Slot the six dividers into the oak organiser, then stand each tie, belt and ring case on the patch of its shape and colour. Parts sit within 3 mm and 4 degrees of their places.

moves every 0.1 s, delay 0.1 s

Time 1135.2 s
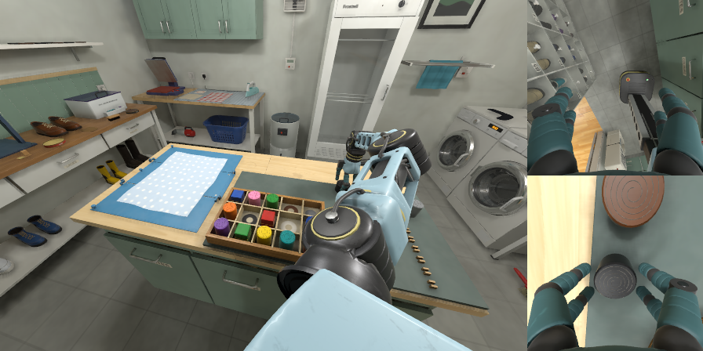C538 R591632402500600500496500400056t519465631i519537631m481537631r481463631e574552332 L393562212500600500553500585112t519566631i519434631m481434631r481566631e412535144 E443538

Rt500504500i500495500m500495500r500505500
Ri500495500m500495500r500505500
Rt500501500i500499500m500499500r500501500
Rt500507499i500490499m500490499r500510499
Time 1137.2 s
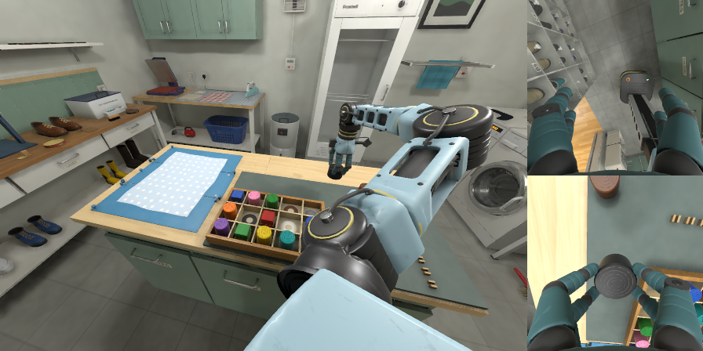C538 R565604392501600501490501400042t519471631i519530631m481531631r481470631e581534319 L393562212500600500553500585112t519566631i519434631m481434631r481566631e412535144 E443538

R418498464499504502500e499489494
R418499464499504501500e497495501
R418500464499504501500i500491498m500490498r500509498
R418500463499504501500t499506499i500490498m500489498r500510498
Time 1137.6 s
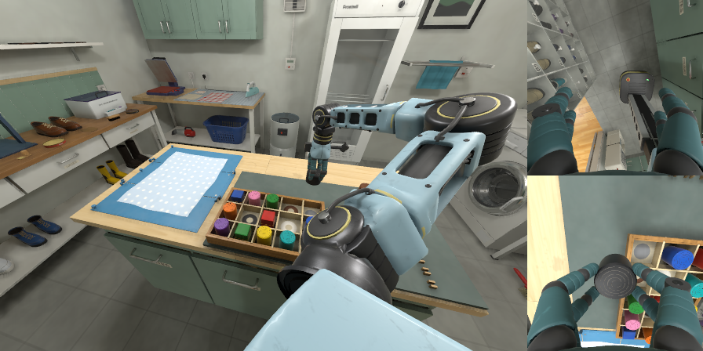C538 R543603383502600501487501401043t519471631i519530631m481531631r481470631e580531318 L393562212500600500553500585112t519566631i519434631m481434631r481566631e412535144 E443538

R418500463
R418501463499503502500
R419501463500503502500
R419505464500504502500
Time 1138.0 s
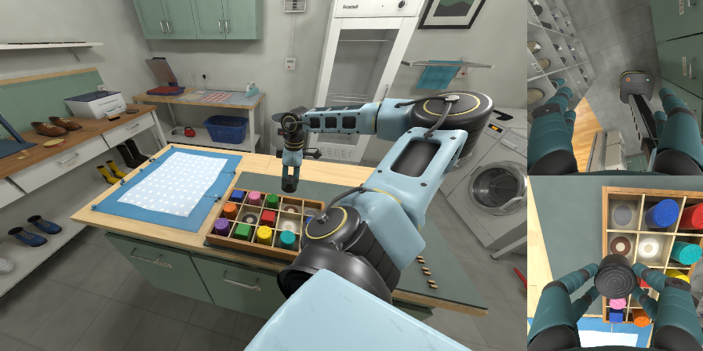C538 R518603372502600500483501401043t518471631i519530631m481531631r481470631e576532324 L393562212500600500553500585112t519566631i519434631m481434631r481566631e413535144 E443538

R420510464500504502500
R425519467499504502500
R435529471
R451539478
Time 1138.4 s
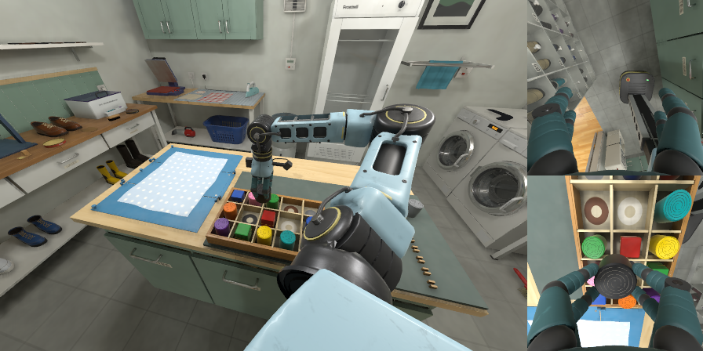C538 R495608362501600501480501402043t518471631i519530631m481531631r481470631e566544337 L393562212500600500553500585112t519566631i519434631m481434631r481566631e413535144 E443538

R470547485
R485549491
R495546495
R499539497
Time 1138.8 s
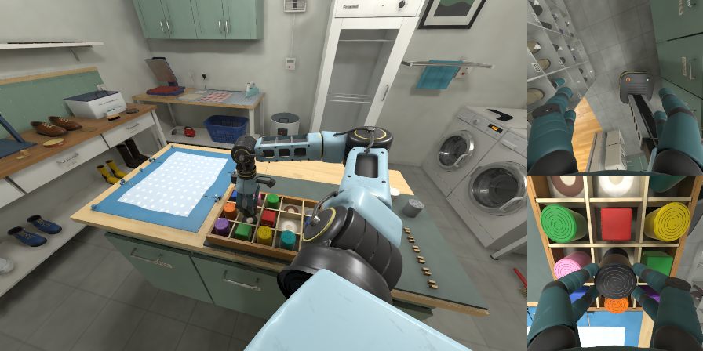C538 R487623358500600500479500402043t518471631i519530631m481531631r481470631e561555342 L393562212500600500553500585112t519566631i519434631m481434631r481566631e413535143 E443538

R500531498
R501521499
hold
R501504499
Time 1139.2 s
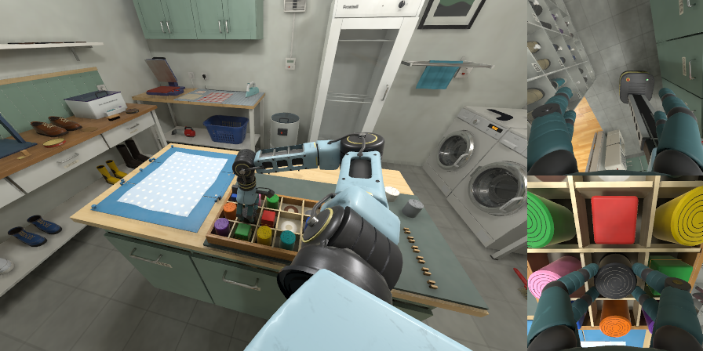C538 R487631358500600500479500402043t518471631i519530631m481531631r481470631e560558342 L393562212500600500553500585112t519566631i519434631m481434631r481566631e413535143 E443538

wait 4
R500500500
hold
R501500500
hold
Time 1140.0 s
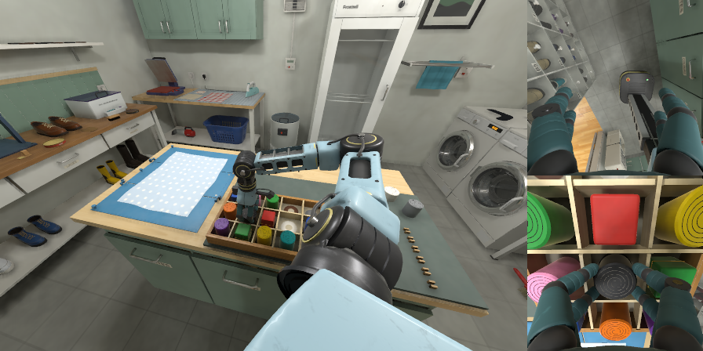C538 R487631358500600500479500402043t518471631i519530631m481531631r481470631e560558342 L393562212500600500553500585112t519566631i519434631m481434631r481566631e413535144 E443538

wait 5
Rt500503499i500495499m500494499r500505499
Rt501500500i500501500m500499500r500501500
Rt500498500i500502500m500502500r500498500
Rt500496500i500504500m500504500r500496500
Rr500497500
Ri500502500
